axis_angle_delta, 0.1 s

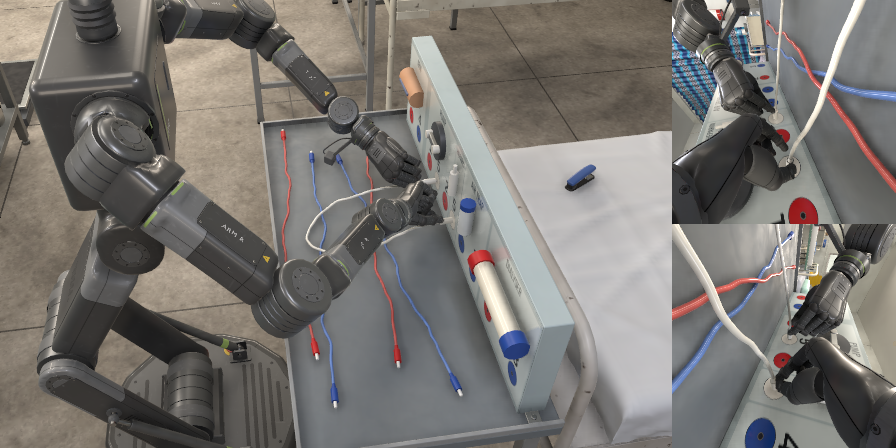R 571 -3 63, 83 4 -56, 0 100 6, 0, tips 14 42 124, 19 50 125, 6 45 63, -10 43 56, -22 41 51. L 561 128 56, 83 -3 -56, 1 100 -5, 11, tips 15 -28 124, 15 -65 125, 6 -44 75, -10 -41 65, -21 -39 60. Base. Camera 221 -1033 1064, 9 72 -69, 99 -14 -1

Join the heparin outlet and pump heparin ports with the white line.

right position: 0.2 -0.2 -0.4; rotation: -0.79 0.13 -0.60 0.3; thumb: 0.3 1.2 -0.5; index: 0.0 -1.6 -0.7; middle: 0.0 0.0 0.0; ring: 0.0 0.0 0.1; little: 0.0 0.0 0.0
left position: 0.1 0.0 -0.3; gripper: 1.1; thumb: -0.1 0.0 0.0; index: 0.0 0.0 0.0; middle: 0.0 0.0 -0.1; ring: 0.0 0.1 0.1; little: 0.1 0.0 -0.1
base: 0.0 0.0 0.0
